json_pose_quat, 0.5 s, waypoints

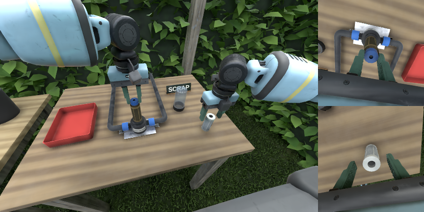R 468 -295 85, 0 -1 -100, -3 -100 1, 67. L 533 4 177, -1 0 -100, 2 100 0, 29. Base. Camera 203 -17 451, 70 -15 -69, -21 -98 0
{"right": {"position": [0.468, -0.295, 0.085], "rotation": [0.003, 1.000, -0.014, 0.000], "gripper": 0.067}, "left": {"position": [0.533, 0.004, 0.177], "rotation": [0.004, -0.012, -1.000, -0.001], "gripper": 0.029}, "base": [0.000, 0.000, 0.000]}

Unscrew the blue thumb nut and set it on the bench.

{"right": {"position": [0.468, -0.295, 0.062], "rotation": [0.001, 1.000, -0.014, 0.000], "gripper": 0.028}, "left": {"position": [0.532, 0.003, 0.180], "rotation": [0.002, 0.465, -0.886, -0.005], "gripper": 0.000}}
